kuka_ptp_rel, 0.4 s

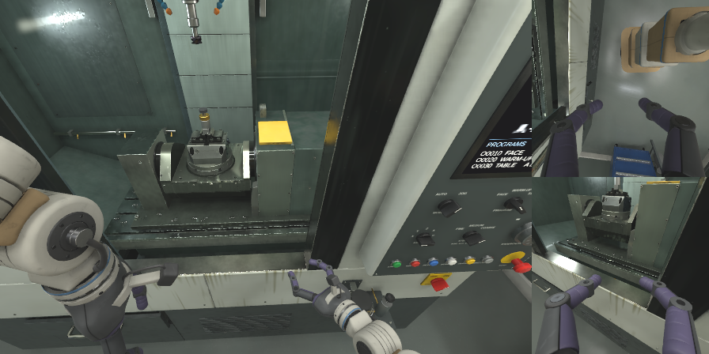R joints -24 -8 11 99 -26 -4 80, 387 -209 1013, 92 25 -30, 26 -96 0, 56, tips 0 -36 146, 0 36 146. L joints 131 10 -117 131 -50 20 -152, 263 129 1232, 0 0 -100, -100 -2 0, 52, tips 0 35 146, 0 -34 147. Torso joints 748. Base. Head -15 40. Camera 95 -24 1627, 74 -20 -64, -26 -97 0

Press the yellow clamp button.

R: PTP_REL {A1 0.21, A2 -0.07, A3 -0.08, A4 -0.14, A5 0.11, A6 -0.17, A7 -0.11}
R: GRIP(56.1)
L: PTP_REL {A1 -0.11, A2 0.19, A3 -0.24, A4 -0.23, A5 -0.01, A6 0.03, A7 -0.46}
SET_base({forward -74.0, left -39.1, turn_left -3.88})
